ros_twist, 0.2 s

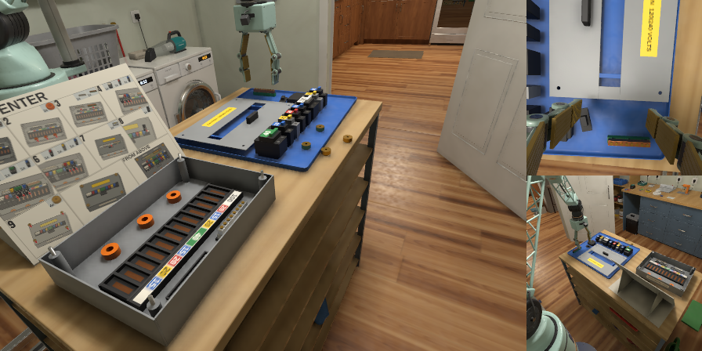R 687 488 987, 1 -1 -100, -100 4 -1, 112. Base. Camera 1305 -487 1312, -46 69 -55, 86 51 -9

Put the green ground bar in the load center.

twist: {linear: {x: -0.096, y: 0.201, z: -0.034}, angular: {x: 0.01, y: 0.01, z: 0.26}}
gripper: {position: 0.112}
cmd_vel: {linear: {x: 0.000, y: 0.000}, angular: {z: 0.00}}
